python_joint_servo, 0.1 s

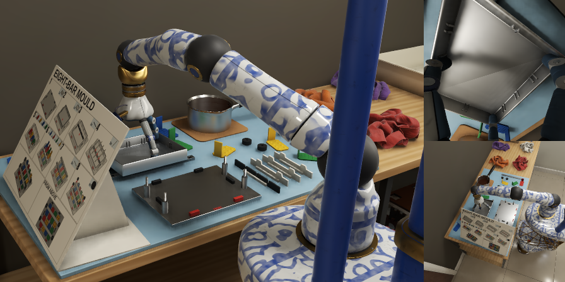R joints -26 62 -34 54 30 75 -2, 649 125 36, -6 -1 -100, 100 1 -6, 142, tips 0 -85 141, 81 44 138, -79 42 140. Torso joints 445. Base. Camera -595 789 701, 74 -53 -41, -57 -82 4
arm.servo_j([-0.459, 1.074, -0.587, 0.945, 0.522, 1.313, -0.038])
arm.gripper.move(0.142)
arm.move_thumb(0.000, -0.085, 0.141)
arm.move_index(0.081, 0.044, 0.138)
arm.move_middle(-0.079, 0.042, 0.140)
torso.move(0.445)
base.move(0.000, 0.000, 0.000)

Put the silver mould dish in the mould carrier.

arm.servo_j([-0.457, 1.064, -0.588, 0.931, 0.517, 1.337, -0.033])
arm.move_thumb(0.000, -0.109, 0.126)
arm.move_index(0.095, 0.058, 0.125)
arm.move_middle(-0.096, 0.058, 0.125)
